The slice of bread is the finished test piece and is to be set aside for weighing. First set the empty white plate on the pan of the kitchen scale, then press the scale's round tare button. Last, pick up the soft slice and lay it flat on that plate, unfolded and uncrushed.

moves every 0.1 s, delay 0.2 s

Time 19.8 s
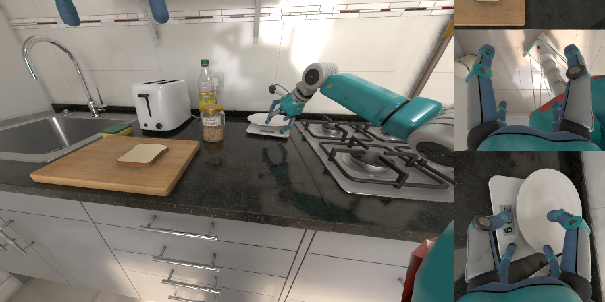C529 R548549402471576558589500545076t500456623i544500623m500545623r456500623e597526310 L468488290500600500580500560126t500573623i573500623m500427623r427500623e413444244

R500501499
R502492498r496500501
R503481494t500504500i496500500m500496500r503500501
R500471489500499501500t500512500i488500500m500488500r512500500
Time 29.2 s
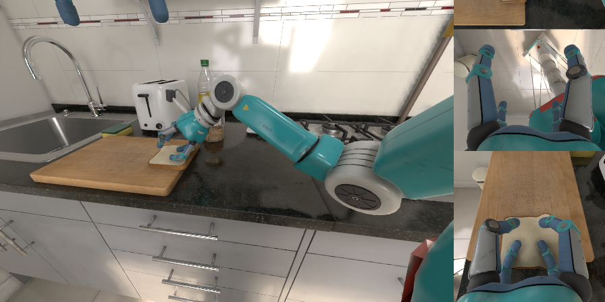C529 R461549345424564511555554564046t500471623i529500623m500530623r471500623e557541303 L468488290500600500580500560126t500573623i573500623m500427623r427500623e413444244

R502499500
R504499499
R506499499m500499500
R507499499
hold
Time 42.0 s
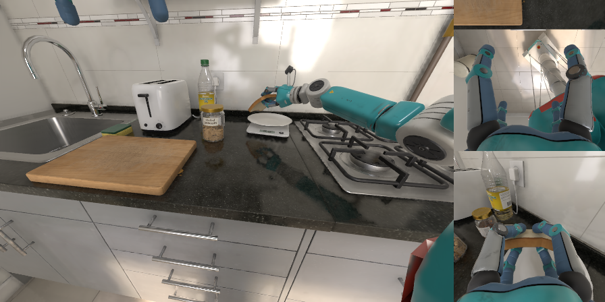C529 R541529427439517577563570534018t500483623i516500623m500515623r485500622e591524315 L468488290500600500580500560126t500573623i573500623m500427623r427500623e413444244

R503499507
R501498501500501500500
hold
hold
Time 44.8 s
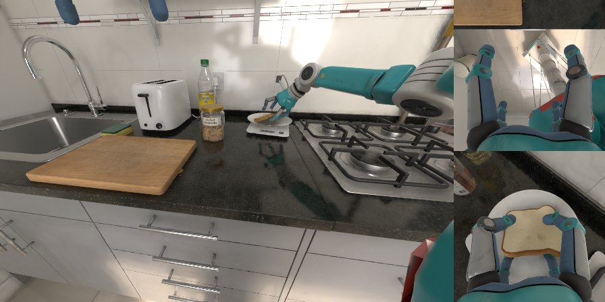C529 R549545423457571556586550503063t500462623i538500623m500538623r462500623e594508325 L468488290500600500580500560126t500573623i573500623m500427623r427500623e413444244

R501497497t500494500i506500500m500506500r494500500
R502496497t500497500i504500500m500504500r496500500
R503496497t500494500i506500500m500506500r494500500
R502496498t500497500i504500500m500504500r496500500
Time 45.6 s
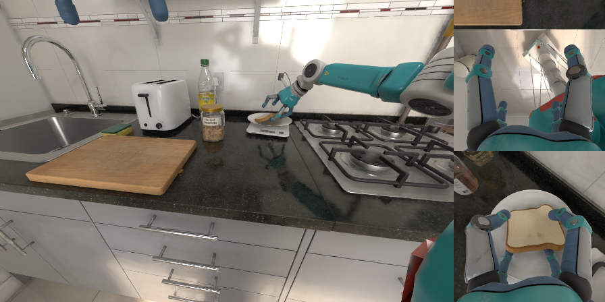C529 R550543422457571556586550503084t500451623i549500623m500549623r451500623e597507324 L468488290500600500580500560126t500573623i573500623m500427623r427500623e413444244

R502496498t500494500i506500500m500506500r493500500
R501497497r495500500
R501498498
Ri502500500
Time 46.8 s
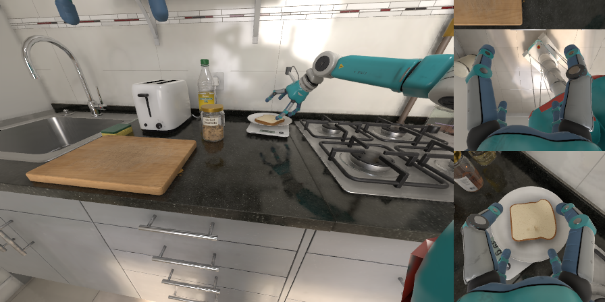C529 R556535414457571557587550503115t500436624i564500623m500564624r436500623e608503318 L468488290500600500580500560126t500573623i573500623m500427623r427500623e413444244

R521476475500500500500e526489479
R517480478
R512485485
R507491491500500500500
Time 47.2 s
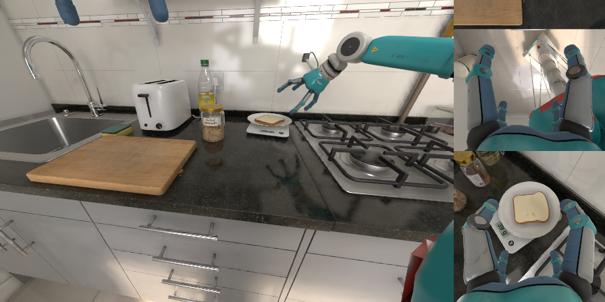C529 R564526403457571557587550503120t500433623i567500623m500567623r433500623e620498309 L468488290500600500580500560126t500573623i573500623m500427623r427500623e413444244

R504495495
hold
hold
hold
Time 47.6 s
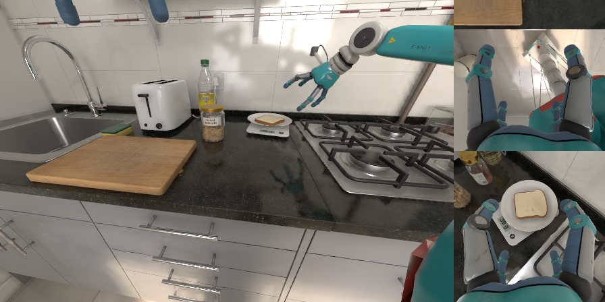C529 R566524400457571556587550503120t500433623i567500623m500567623r433500623e622496307 L468488290500600500580500560126t500573623i573500623m500427623r427500623e413444244

hold
hold
hold
hold
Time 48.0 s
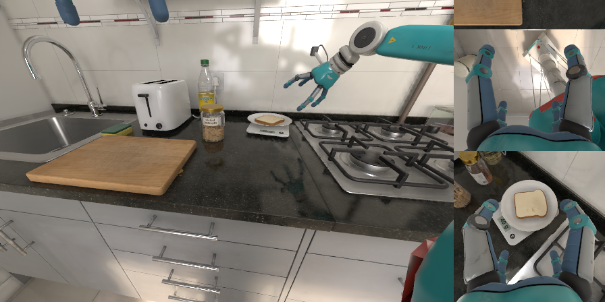C529 R566524400457571556587550503120t500433623i567500623m500567623r433500623e622496307 L468488290500600500580500560126t500573623i573500623m500427623r427500623e413444244

hold
hold
hold
hold
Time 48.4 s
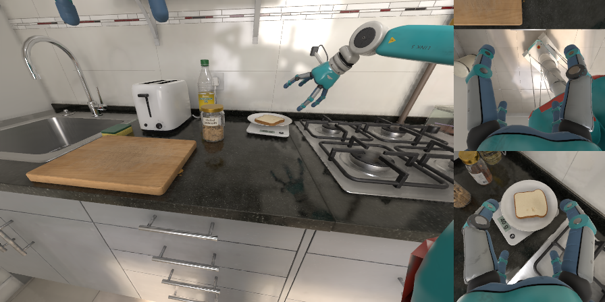C529 R566524400457571556587550503120t500433623i567500623m500567623r433500623e622496307 L468488290500600500580500560126t500573623i573500623m500427623r427500623e413444244

done
